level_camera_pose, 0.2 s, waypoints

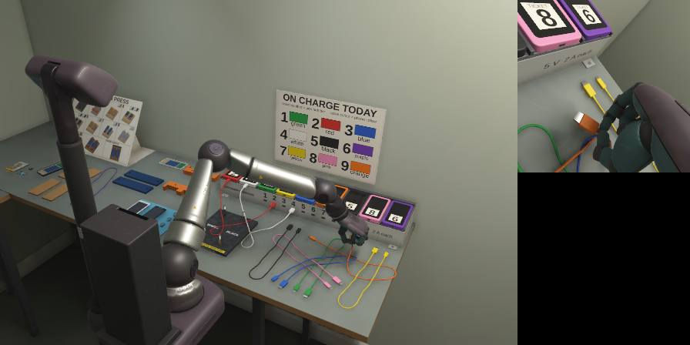R 312 933 1161, -1 100 -1, 100 1 -10, 0, tips 17 38 107, 19 51 109, 7 45 62, -10 43 56, -22 42 51. Base. Camera 1802, 0 49 87, 100 0 0
R578733540499600499600501490000t500500500i500500500m500500500r500500500l500500500 B500500500

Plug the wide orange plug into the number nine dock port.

R572734553500600499593500462000t504523484i505480483
